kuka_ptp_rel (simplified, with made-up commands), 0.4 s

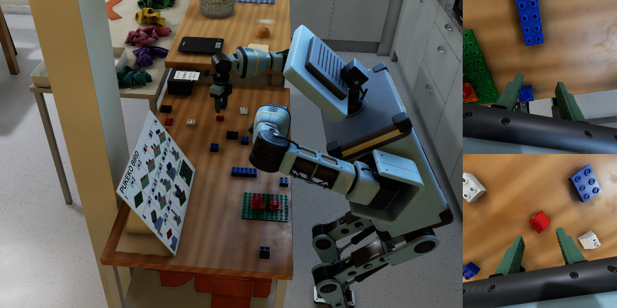R joints 119 58 -82 79 87 -95 46, 575 -440 70, 0 -2 -100, -42 -91 2, 52. L joints 139 -1 -101 105 104 -75 78, 362 -77 71, 1 0 -100, -42 -91 0, 52. Torso joints 329. Base. Camera 463 1259 1164, 3 -78 -62, -100 -5 1

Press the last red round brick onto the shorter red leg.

R: PTP_REL {A1 0.10, A2 0.02, A3 0.01, A4 0.35, A5 -0.03, A6 -0.12, A7 0.32}
L: PTP_REL {A1 0.07, A2 0.26, A3 0.02, A4 0.39, A5 -0.07, A6 0.09, A7 0.14}
SET_base({forward 26.0, left -48.4, turn_left 8.86})
